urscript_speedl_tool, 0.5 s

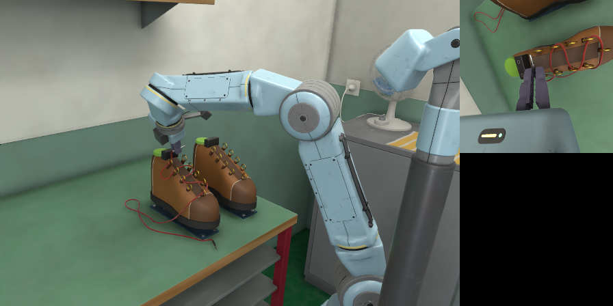R -122 354 950, 8 84 53, 66 35 -66, 5. Base. Camera 563, 2 36 93, 100 -5 0

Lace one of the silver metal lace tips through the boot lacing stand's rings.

speedl(in_tool([-0.035, -0.070, -0.009, -0.58, -0.47, -0.21]), a=5)
rq_move(254)
set_base([0.000, 0.000, 0.000])
